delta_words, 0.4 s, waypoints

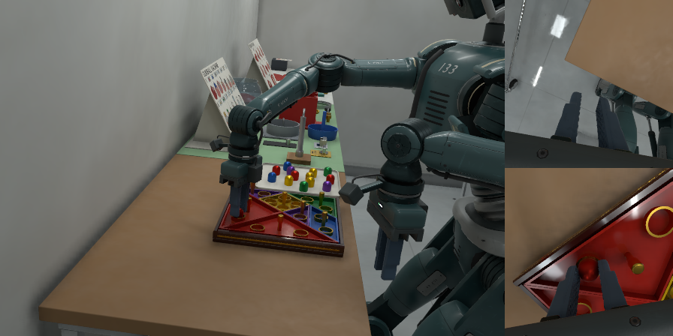R 5 472 1103, 0 100 0, 49 0 87, 24. L 242 395 731, 0 100 0, -13 0 99, 20. Base. Camera 517, 2 32 95, 100 -8 0

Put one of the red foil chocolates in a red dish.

R down 1 open 15 L right 0 B500500500
